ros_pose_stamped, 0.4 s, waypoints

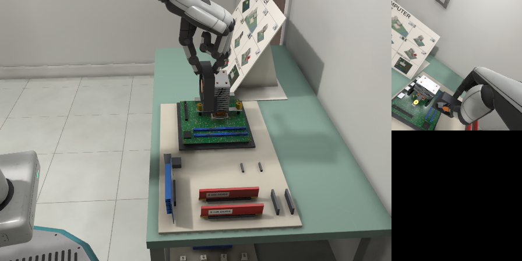R 652 -12 231, 1 -1 -100, 98 -18 1, 8, tips 22 46 176, 23 86 178, 9 64 89, -14 61 79, -31 59 72. Base. Camera 427 -814 644, 19 79 -58, 97 -24 0
pose: {position: {x: 0.6518, y: -0.0115, z: 0.2306}, orientation: {x: 0.768, y: 0.640, z: 0.002, w: 0.005}}
gripper: {position: 0.0078}
thumb: {thumb_x: 0.0215, thumb_y: 0.0456, thumb_z: 0.1760}
index: {index_x: 0.0233, index_y: 0.0856, index_z: 0.1782}
middle: {middle_x: 0.0094, middle_y: 0.0638, middle_z: 0.0892}
ring: {ring_x: -0.0142, ring_y: 0.0606, ring_z: 0.0793}
little: {little_x: -0.0311, little_y: 0.0595, little_z: 0.0720}
base: {forward: 0.0000, left: 0.0000, turn_left: 0.000}

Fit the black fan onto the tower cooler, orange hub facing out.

pose: {position: {x: 0.6707, y: 0.0762, z: 0.2293}, orientation: {x: 0.765, y: 0.643, z: -0.001, w: -0.003}}
gripper: {position: 0.0000}
thumb: {thumb_x: 0.0255, thumb_y: 0.0666, thumb_z: 0.1690}
index: {index_x: 0.0261, index_y: 0.0641, index_z: 0.1708}
middle: {middle_x: 0.0093, middle_y: 0.0639, middle_z: 0.0892}
ring: {ring_x: -0.0144, ring_y: 0.0609, ring_z: 0.0789}
little: {little_x: -0.0304, little_y: 0.0595, little_z: 0.0720}
